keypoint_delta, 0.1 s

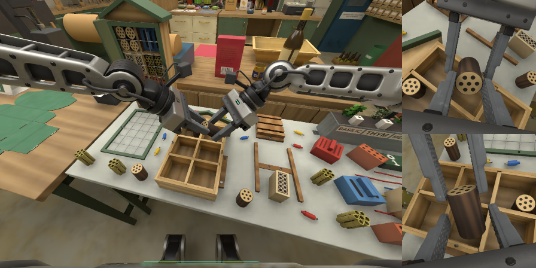R 38 298 278, -69 71 -15, -21 0 98, 52. L 5 270 271, 69 71 15, 21 0 -98, 35. Base. Head 0 49. Camera 444, 0 75 66, 100 0 0

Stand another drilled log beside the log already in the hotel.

R504495501 L500500500499500507502500492 B500500500 E500500
